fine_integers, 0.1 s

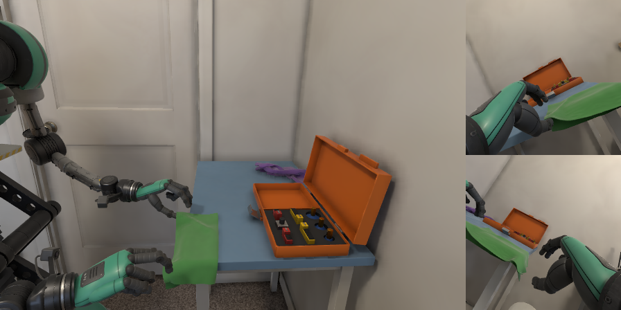R 486 -205 778, 73 30 -62, 63 7 77, 50, tips 15 15 124, 24 79 126, 6 80 125, -10 40 66, -21 39 59. L 519 39 790, 74 -22 -63, -65 -1 -76, 36, tips 15 -21 124, 24 -72 125, 6 -72 125, -10 -41 65, -21 -39 59. Base. Camera 584 -630 1175, 11 94 -31, 99 -11 3
48615,-20540,77830,15656,19507,10586,4964,1532,1455,12448,2417,7873,12572,629,7965,12523,-979,3988,6603,-2138,3922,5945,51939,3920,79014,-16888,18462,-10156,3554,1495,-2131,12442,2418,-7192,12506,623,-7178,12539,-1011,-4066,6526,-2115,-3948,5913,0,0,0

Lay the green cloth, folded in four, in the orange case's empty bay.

47855,-21562,77637,14983,19841,10782,4954,1539,1496,12448,2415,7812,12570,625,7972,12519,-983,3979,6601,-2102,3878,5880,50287,4679,78853,-16803,18221,-10096,3551,1490,-2185,12439,2415,-7199,12504,616,-7240,12550,-1016,-4010,6544,-2157,-3959,5872,3,-1,1
